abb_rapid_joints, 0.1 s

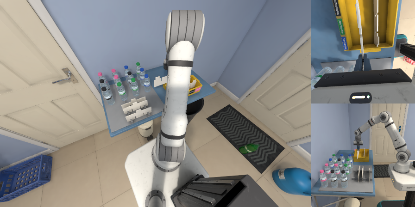R joints 35 27 98 -1 54 60, 507 -311 172, 1 -2 -100, -100 7 -1, 3. Torso joints 529. Base. Camera -12 113 692, 52 -30 -80, -50 -86 0
MoveAbsJ [34.6,27.2,98.2,-0.6,53.6,60.0], vmax, fine, tool0;
g_MoveTo 3.4;
Set_torso [529.2];
Set_base [0.0,0.0,0.0];

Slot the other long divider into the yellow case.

MoveAbsJ [39.2,30.9,91.8,-1.4,55.9,55.8], vmax, fine, tool0;
g_MoveTo 0.4;
